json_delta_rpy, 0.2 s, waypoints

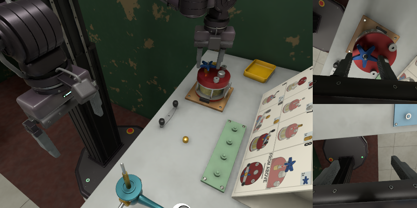R 209 -244 177, 0 0 -100, 0 -100 0, 110. L 340 188 128, 0 0 -100, 92 40 0, 53. Base. Camera 485 -370 489, -39 60 -70, 86 51 -3

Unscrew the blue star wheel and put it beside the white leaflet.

{"right": {"position": {"x": 0.2, "y": 0.2, "z": 0.3}, "rotation": {"roll": -0.1, "pitch": 0.1, "yaw": 0.0}}, "left": {"position": {"x": 3.4, "y": 2.1, "z": 0.0}, "rotation": {"roll": 0.0, "pitch": 0.1, "yaw": 27.8}, "grip": 0.39}}
